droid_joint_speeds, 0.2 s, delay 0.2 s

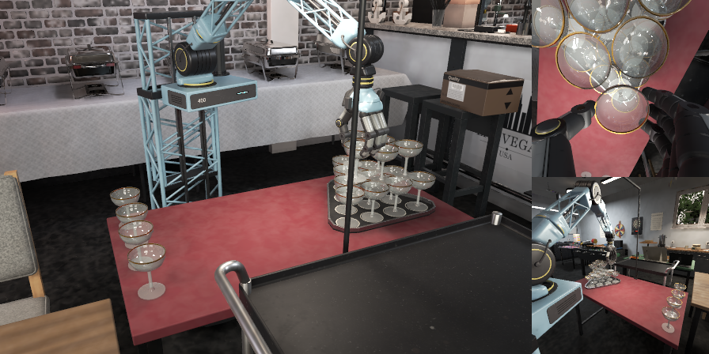R joints 1 46 9 78 -7 56 12, 852 58 256, 0 0 -100, 100 -5 0, 81, tips 0 -50 176, 30 43 178, 0 54 178, -30 46 179. Torso joints 551. Base. Camera 1633 -997 689, -70 61 -39, 66 75 -1

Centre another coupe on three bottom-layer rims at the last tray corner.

[0.00, 0.00, 0.00, 0.00, 0.00, 0.00, 0.00, 0.56, 0.000, 0.000, 0.000, 0.000, 0.000, 0.000, 0.000, 0.000, 0.000, 0.000, 0.000, 0.000, 0.000, 0.000, 0.000, 0.00]
